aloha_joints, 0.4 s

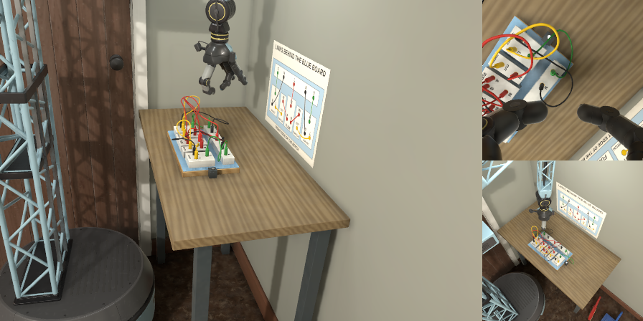R joints 6 62 8 122 26 -6 -69, 540 36 190, 3 8 -100, 76 65 7, 35, tips 0 -30 158, 30 125 157, 0 28 160, -30 122 159. Torso joints 907. Camera 265 -1342 616, 24 86 -44, 97 -23 8
[0.105, 1.080, 0.142, 2.134, 0.455, -0.105, -1.198, 0.23, 0.000, -0.030, 0.158, 0.030, 0.125, 0.157, 0.000, 0.028, 0.160, -0.030, 0.122, 0.159, 0.907]

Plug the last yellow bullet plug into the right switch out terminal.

[-0.028, 1.045, 0.225, 2.260, 0.863, -0.593, -1.148, 0.23, 0.000, -0.030, 0.158, 0.030, 0.125, 0.157, 0.000, 0.028, 0.160, -0.030, 0.126, 0.155, 0.907]
